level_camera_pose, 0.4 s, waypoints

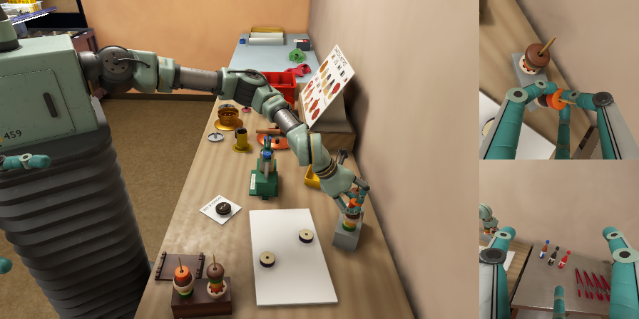R -304 258 276, 98 7 -18, -19 14 -97, 142, tips 0 -82 147, 71 41 147, -71 41 147. L 320 603 641, 64 77 0, 76 -64 -9, 20, tips 0 12 141, 21 0 143, -21 -1 143. Base. Camera 764, -1 57 82, 100 2 0
R424565319598507482481514403142t500500500i500500500m500500500 L580651410564577500576436491020t500500500i500500500m500500500 B500500500

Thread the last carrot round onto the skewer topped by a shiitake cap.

L580656410563578500577437490006t500498499i481499493m518499494
